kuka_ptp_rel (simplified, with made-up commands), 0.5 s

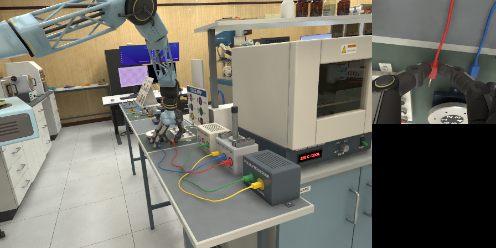R joints 8 67 32 87 -41 33 -124, 795 204 880, 5 14 -99, -96 28 -1, 8, tips 0 -16 174, 30 107 170, 0 15 176, -30 109 170. Torso joints 680. Camera 99 -828 1308, 59 76 -27, 78 -62 -8

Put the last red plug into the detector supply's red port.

PTP_REL {A1 -1.56, A2 -5.99, A3 -5.18, A4 5.06, A5 4.41, A6 -4.34, A7 16.16}
GRIP(0.0)
SET_thumb({thumb_x 0.0, thumb_y -5.5, thumb_z 3.3})
SET_index({index_x 0.0, index_y -8.8, index_z 4.7})
SET_middle({middle_x 0.0, middle_y 7.4, middle_z 5.4})
SET_ring({ring_x 0.0, ring_y -2.7, ring_z 0.8})
